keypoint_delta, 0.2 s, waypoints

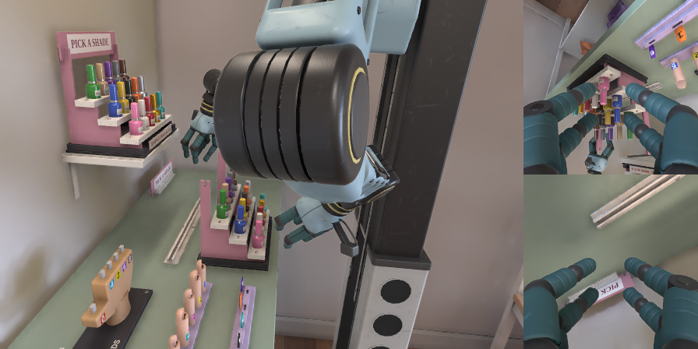R -172 358 1011, -28 96 2, -54 -15 -83, 27, tips 18 -22 131, 19 21 131, -19 22 131, -19 -21 131. L 83 358 604, -37 77 52, -81 0 -58, 29, tips 19 22 131, 19 -23 131, -19 -22 131, -19 22 131. Base. Camera 511, 2 37 93, 100 -6 0

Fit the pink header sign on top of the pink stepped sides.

R463510559529504490503503517t500501500i500500500m500500500r500500500 L500500500496500497503500503t500500500i500499500m500500500r500500500 B500500500
